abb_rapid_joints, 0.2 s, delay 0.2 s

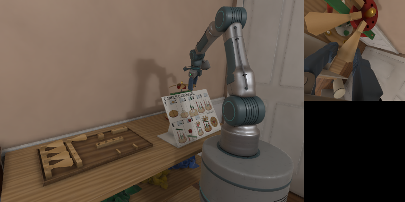R joints 22 17 102 -13 36 144, 587 -254 282, 35 -27 -90, 32 -86 39, 44. Torso joints 154. Base. Camera -388 686 507, 83 -49 -25, -51 -86 0
MoveAbsJ [21.6,17.1,102.3,-12.5,35.8,143.8], vmax, fine, tool0;
g_MoveTo 44.1;
Set_torso [153.6];
Set_base [0.0,0.0,0.0];

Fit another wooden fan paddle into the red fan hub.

MoveAbsJ [21.5,17.2,102.2,-12.6,35.8,144.0], vmax, fine, tool0;
g_MoveTo 59.1;
